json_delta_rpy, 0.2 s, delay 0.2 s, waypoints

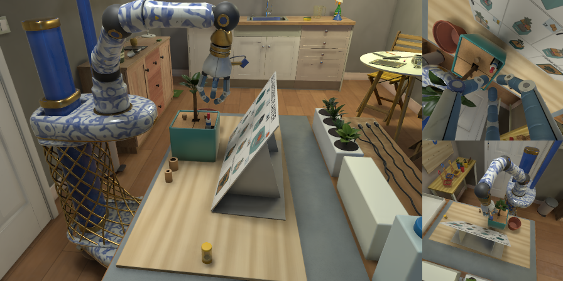R 512 -221 249, -18 16 -97, -1 -99 -17, 18, tips 0 -17 146, 15 8 147, -14 9 146. Base. Camera 623 -1108 583, -11 87 -48, 99 12 -2

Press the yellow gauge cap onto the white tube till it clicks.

{"arm": {"position": {"x": -0.1, "y": -0.1, "z": -0.2}, "grip": 0.13, "thumb": {"thumb_x": 0.0, "thumb_y": -0.1, "thumb_z": 0.0}, "index": {"index_x": 0.3, "index_y": -0.3, "index_z": 0.2}, "middle": {"middle_x": 0.2, "middle_y": 0.0, "middle_z": 0.0}}, "base": {"forward": 0.0, "left": -13.6, "turn_left": 0.0}}
